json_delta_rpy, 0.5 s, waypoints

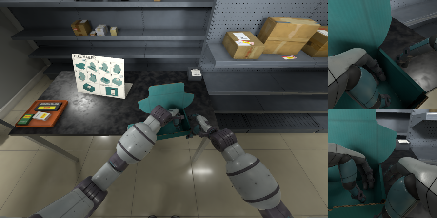R 566 -158 788, 20 49 -85, 98 -17 13, 105, tips 22 -5 153, 29 122 154, 5 120 155. L 604 -98 761, -15 -36 -92, -99 11 12, 36, tips 22 -30 154, 30 -87 155, 5 -86 155. Base. Head 0 52. Camera 171 0 1473, 62 0 -78, 0 -100 0

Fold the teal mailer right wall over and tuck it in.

{"right": {"position": {"x": 1.0, "y": 5.9, "z": -1.8}, "rotation": {"roll": 0.3, "pitch": 2.3, "yaw": 6.4}, "grip": 0.87, "thumb": {"thumb_x": 0.0, "thumb_y": 0.1, "thumb_z": 0.0}, "index": {"index_x": 2.3, "index_y": -3.6, "index_z": 1.7}, "middle": {"middle_x": 0.0, "middle_y": 1.0, "middle_z": 0.0}}, "left": {"position": {"x": 0.5, "y": -16.8, "z": 0.1}, "rotation": {"roll": -0.4, "pitch": 0.6, "yaw": -0.2}, "grip": 0.34, "thumb": {"thumb_x": 0.1, "thumb_y": 0.8, "thumb_z": 0.0}, "index": {"index_x": 0.1, "index_y": 1.8, "index_z": 0.2}, "middle": {"middle_x": 0.2, "middle_y": -9.3, "middle_z": 3.1}}, "base": {"forward": -0.1, "left": 0.1, "turn_left": 0.0}}
